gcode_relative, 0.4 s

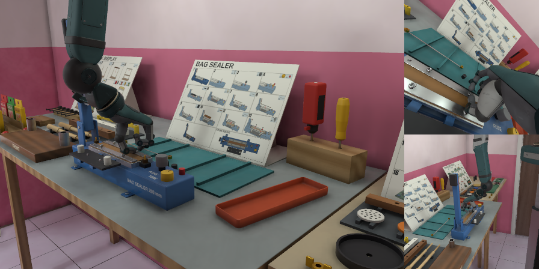R 325 -346 868, 6 -1 -100, 52 -85 4, 2, tips 13 34 106, 23 58 108, 6 44 70. Base. Camera -498 -459 1138, 96 -5 -26, -6 -100 -1

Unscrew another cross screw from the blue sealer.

G91 G1 X0.0 Y0.0 Z0.0 A0.0 B0.0 C0.0 S0.0
M100 (thumb) 1.0 8.7 -2.5
M100 (index) -0.3 -10.1 -2.5
